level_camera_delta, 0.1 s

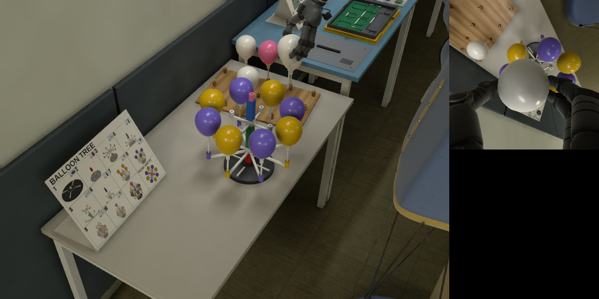R 228 932 1580, -42 90 -11, 28 2 -96, 86, tips 0 -57 176, 15 52 178, -15 51 178. Base. Camera 2138, 0 67 74, 100 1 0

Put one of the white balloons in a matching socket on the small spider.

R471498451500500501485t500513499i500489499m500489499 B500500500
